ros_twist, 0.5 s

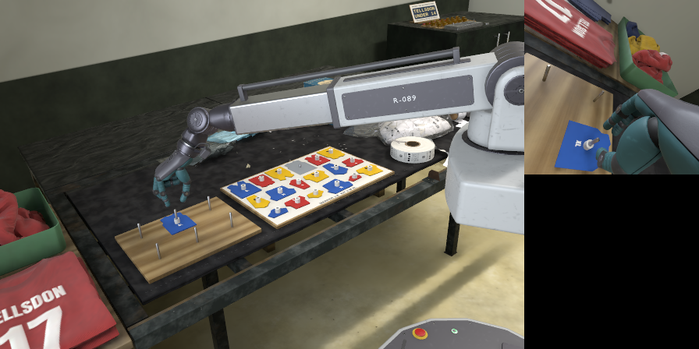R 815 165 87, 0 0 -100, 75 66 0, 27, tips 15 27 122, 24 68 123, 6 69 122, -9 31 78, -18 32 70. Base. Camera 84 985 662, 43 -79 -44, -89 -45 -8

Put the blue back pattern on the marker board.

twist: {linear: {x: 0.002, y: 0.009, z: -0.010}, angular: {x: 0.00, y: 0.00, z: 0.00}}
gripper: {position: 0.027}
thumb: {thumb_x: 0.000, thumb_y: 0.000, thumb_z: 0.000}
index: {index_x: 0.000, index_y: 0.000, index_z: 0.000}
middle: {middle_x: 0.000, middle_y: 0.000, middle_z: 0.000}
ring: {ring_x: 0.000, ring_y: 0.000, ring_z: 0.000}
little: {little_x: 0.000, little_y: 0.000, little_z: 0.000}
cmd_vel: {linear: {x: 0.000, y: 0.000}, angular: {z: 0.000}}
